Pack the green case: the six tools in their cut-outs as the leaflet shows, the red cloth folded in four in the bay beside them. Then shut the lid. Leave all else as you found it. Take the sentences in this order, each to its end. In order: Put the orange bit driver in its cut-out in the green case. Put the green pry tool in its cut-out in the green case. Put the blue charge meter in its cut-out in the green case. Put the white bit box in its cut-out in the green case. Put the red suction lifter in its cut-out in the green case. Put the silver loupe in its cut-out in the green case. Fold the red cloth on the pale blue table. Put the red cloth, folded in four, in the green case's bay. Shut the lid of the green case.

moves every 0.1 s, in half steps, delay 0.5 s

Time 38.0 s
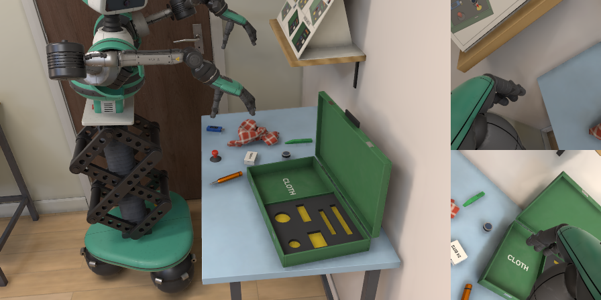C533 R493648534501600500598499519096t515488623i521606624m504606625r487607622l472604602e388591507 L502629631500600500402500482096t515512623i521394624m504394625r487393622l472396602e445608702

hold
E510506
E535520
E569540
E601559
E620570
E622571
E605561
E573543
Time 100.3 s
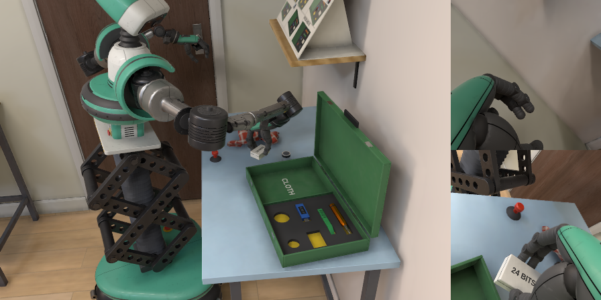C533 R515689539500600500430500571033t515523624i524571625m506571625r490542556l478541551e478625470 L459667704537593505408538488036t515478624i524427625m506428625r490460566l479461560e342654676

R534500410499566498500
R531500409498566499500
R531498409498566501500
R533498408498564501500
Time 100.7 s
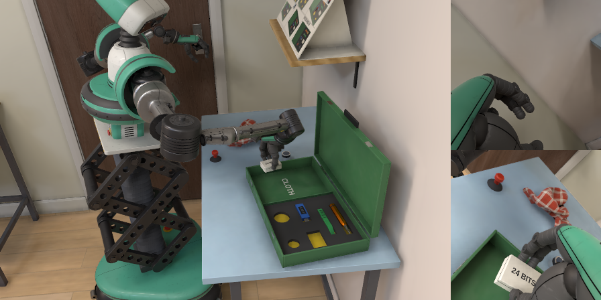C533 R522690520500600501472499596033t515523624i524571625m506571625r490543556l478542551e462626461 L459667704537593505408538488036t515478624i524427625m506428625r490460566l479461560e342654676

R532500411499564498500
R532500411499566498500e470504496
R531500409498566501500e479502497
R534498410498566501500e483496498
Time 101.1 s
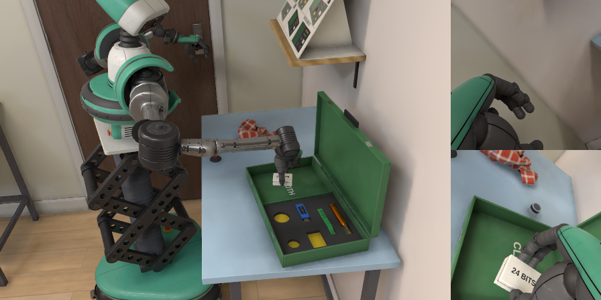C533 R530690500500600500521500598033t515523624i524571625m506571625r490543556l478542551e449627457 L459667704537593505408538488036t515478624i524427625m506428625r490460566l479461560e342654676

R532500411498566499500
R532500413498564499500
R530504417498560501500
R525516437498546501500
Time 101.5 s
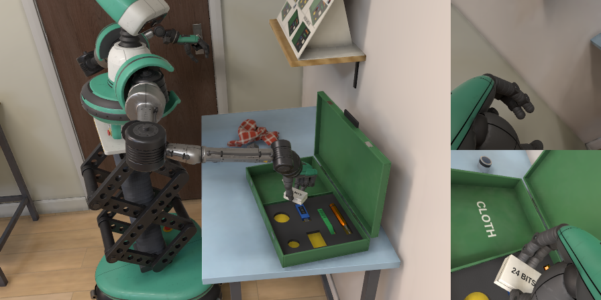C533 R537690481500600501565499576033t515523624i524571625m506571625r490543556l478542551e441627456 L459667704537593505408538488036t515478624i524427625m506428625r490460566l479461560e342654676

R516532458498532499500
R507534480498516499500
R502528493
R500516500500500500500
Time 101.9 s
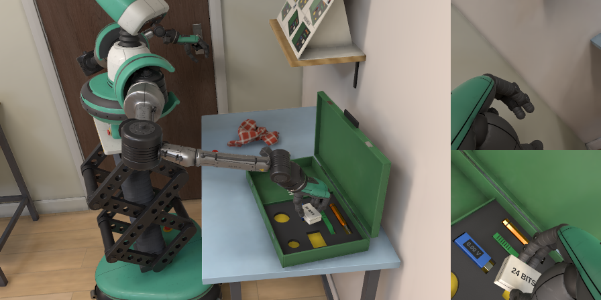C533 R544690461500600501593500537033t515523624i524571625m506571625r490543556l478542551e440626456 L459667704537593505408538488036t515478624i524427625m506428625r490460566l479461560e341654676

hold
hold
hold
R501500502
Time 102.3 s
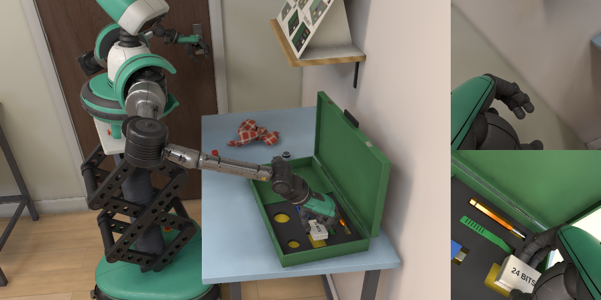C533 R546696453500600500599500517033t515523624i524571625m506571625r490543556l478542551e442624456 L459667704537593505408537488036t515478624i524427625m506428625r490460566l479461560e341654676

R501504504
R501508504498498501500
R501508504
R501508504
R501508504
R501508502
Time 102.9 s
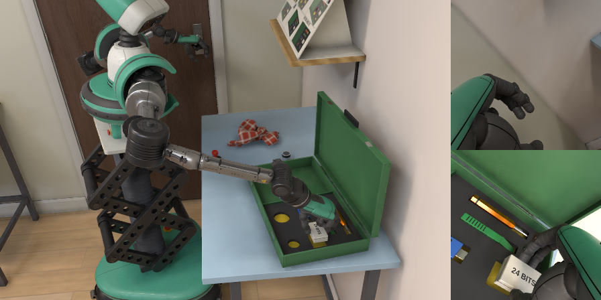C533 R547697454500600500599500517033t515523624i524571625m506571625r490543556l478542551e443625456 L459667704537593505408538488036t515478624i524427625m506428625r490460566l479461560e341654676

R500510500
R500510500
R500510500
R500508500
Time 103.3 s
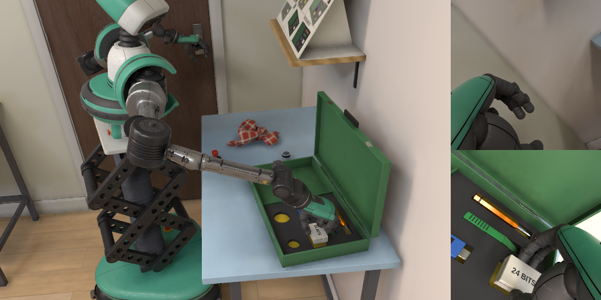C533 R547699454500600500598500518033t515523624i524571625m506571625r490543556l478542551e444625456 L459667704537593505408538488036t515478624i524427625m506428625r490460566l479461560e341654676

R500508500
R500508500
R498510501
hold
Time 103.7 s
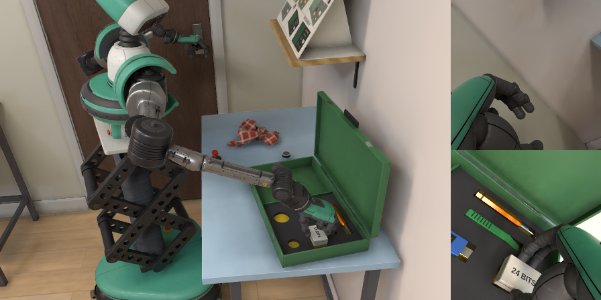C533 R547702455500600500598500518033t515523624i524571625m506571625r490543556l478542551e445625456 L459667704537593505408538488036t515478624i524427625m506428625r490460566l479461560e341654676

R500498500
hold
hold
R500500500
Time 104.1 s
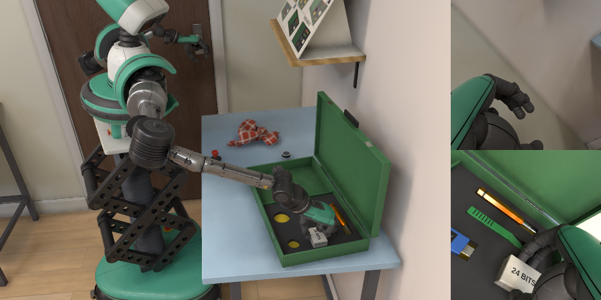C533 R547704455500600500598500518033t515523624i524571625m506571625r490543556l478542551e445625456 L459667704537593505408538488036t515478624i524427625m506428625r490460566l479461560e341654676

hold
hold
Rt502521495m500489497
Rt501510498i499495499m500495499
Rt500499500i500501500m499500500
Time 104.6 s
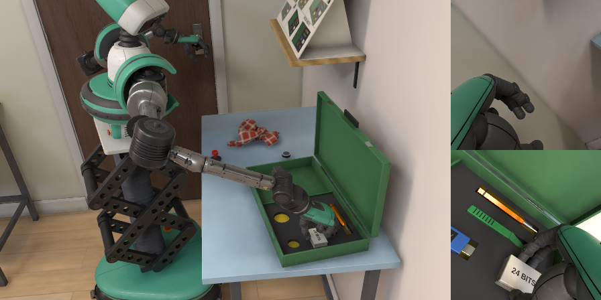C533 R547704455500600500598500518033t515523624i524571625m506571625r490543556l478542551e446625456 L459667704537593505408538488036t515478624i524427625m506428625r490460566l479461560e341654676

Rm500501500
Rt500499500i500502500m500502500
Rt500499500i500502500m500503500
Rt500497500i500503500m500504500
hold
Ri500501500
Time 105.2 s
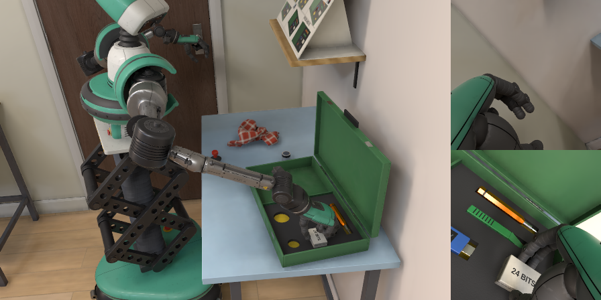C533 R547704455500600500598500518035t515521624i524572625m506572625r490543556l478542551e446625456 L459667704537593505408538488036t515478624i524427625m506428625r490460566l479461560e341654676

hold
Rm500501500
R500496500
R498488501
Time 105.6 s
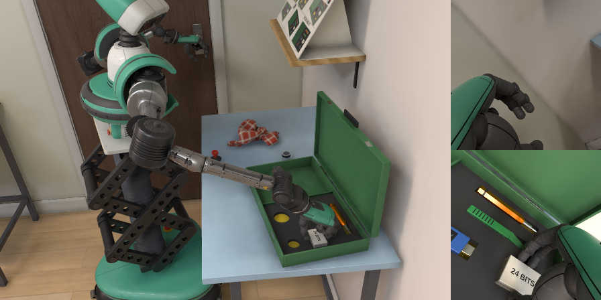C533 R547704455500600500598500518040t515520624i524575625m506575625r490543556l478542551e446625456 L459667704537593505408538488036t515478624i524427625m506428625r490460566l479461560e341654676

R493474498r500499502l500499501
R486460495r500498506l501498505
R481452493i500501500r500498504l500498504
R477452490r500497505l501498504
R479460491m501500500r500498504l501499504
R486474495
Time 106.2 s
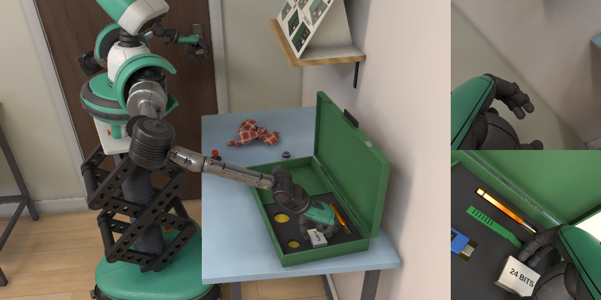C533 R547703455500600500598500518043t515518624i524575625m506577625r490543556l478542551e445625456 L459667704537593505408537488036t515478624i524427625m506428625r490460566l479461560e341654676

R493486498
Rr500500502l500500502
hold
Rr500501501
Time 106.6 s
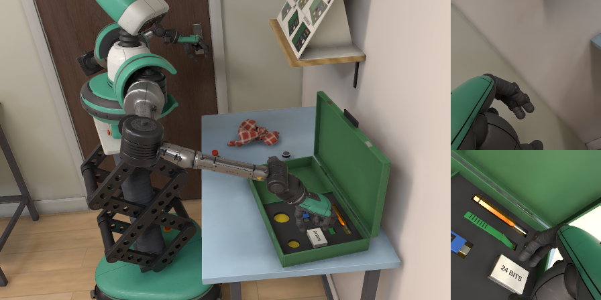C533 R543694453500600499598500518043t515518624i524576625m506577625r490541561l478540555e439623455 L459667704537593505408538488036t515478624i524427625m506428625r490460566l479461560e341654676

Rr500501501
R500492500e502490499 L500492500e505510497
R500478500e504464499 L498478501e514518492
R500460500501500498500e505440497 L498460501e520512488
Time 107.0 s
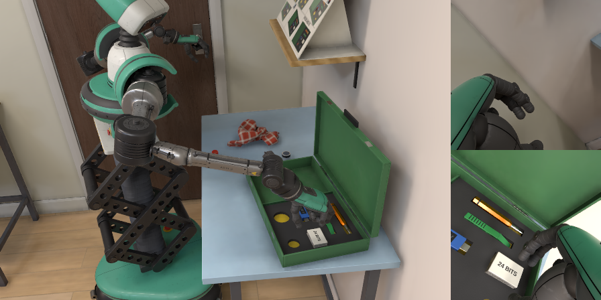C533 R541690452500600499598500518043t515518624i524576625m507577625r490539565l479539559e436623455 L459667704537593505408538488036t515478624i524427625m506428625r490460566l479461560e341654676

R500450500e505428497 L498450499499500498500e520500490
R499444498e505430497 L499446498e521490494
R500452500e506440498 L500452500e518484497
R502460499e506446498 L500460500501500502500e515480496
R502466499498500501500e508448498 L500468500e514482492
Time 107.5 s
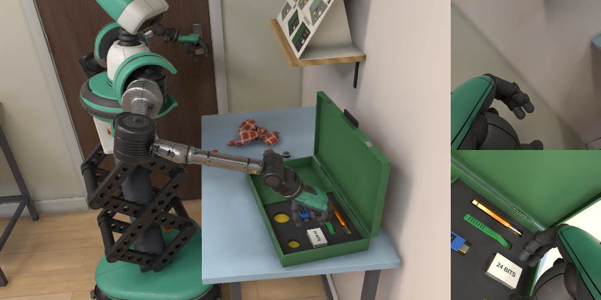C533 R541688452500600500598500518043t515518624i524576625m507577625r491540566l479539560e436619455 L459665704537593505408538488036t515478624i524427625m506428625r490460566l479461560e343656675

R500474500e510450499 L502476499e513482488
Re508470500 Le512496491
R500500500501500502500
L501504502
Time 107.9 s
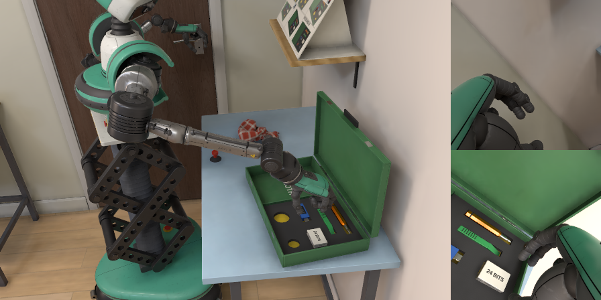C533 R541677452501600500598499518043t515518624i524576625m507577625r491540566l479539560e437605455 L458653704538592505409539488036t515478624i524427625m506428625r490460566l479461560e347654674

hold
hold
B500499499
B498495492
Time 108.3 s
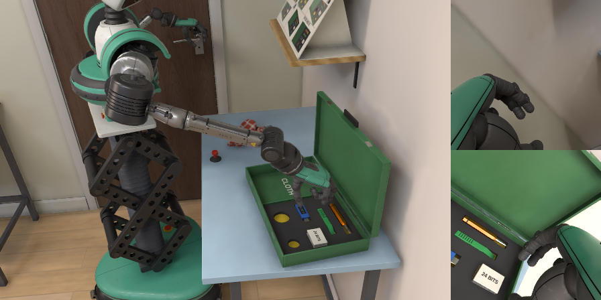C533 R541671452501600500598499518043t515518624i524576625m507577625r491540566l479539560e439595454 L459648704538593505408538488036t515478624i524427625m506428625r490460566l479461560e350651672

B494487479
B490477466
B486470455
B483465447
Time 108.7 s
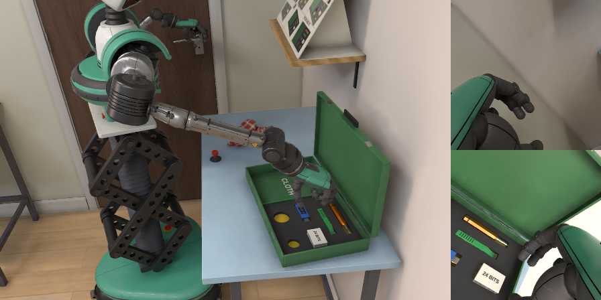C533 R541672452500600500598500518043t515518624i524576625m507577625r491540566l479539560e439596455 L459649704537593505408538488036t515478624i524427625m506428625r490460566l479461560e350652672

B482462442
B482462441
B483465444
B485469450
